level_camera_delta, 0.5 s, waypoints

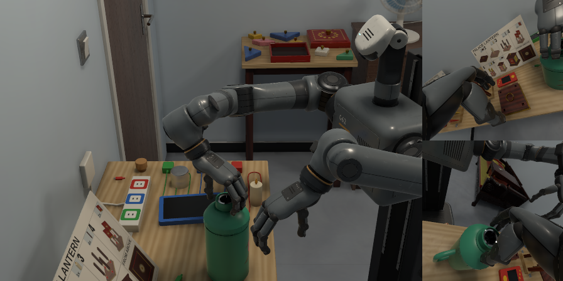R 5 798 1070, 1 100 0, 86 -1 -51, 66, tips 16 5 123, 27 88 125, 6 88 125, -16 88 121. L 118 731 852, 1 100 0, 97 -1 23, 70, tips 17 -4 123, 28 -90 125, 6 -90 125, -16 -90 121. Camera 1818, -2 51 86, 100 4 0

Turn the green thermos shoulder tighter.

R502501501501499500491t500506501i500496500m500495500r500495500 L500500501500500500501t500500500i500500500m500500500r500500500
